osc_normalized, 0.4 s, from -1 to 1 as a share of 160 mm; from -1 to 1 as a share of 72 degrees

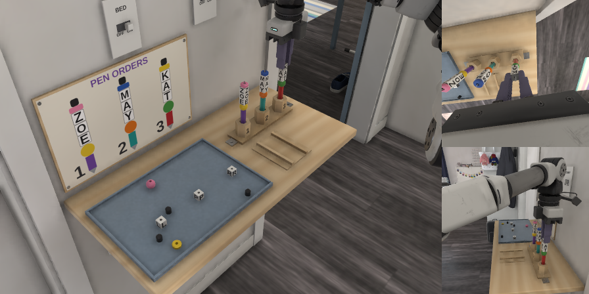R 697 -112 154, 0 0 -100, 5 -100 0, 15. Camera 170 684 670, 52 -56 -65, -73 -68 -1

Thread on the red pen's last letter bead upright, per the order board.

[0.000, 0.000, -0.002, 0.000, 0.000, -0.004, 0.47]
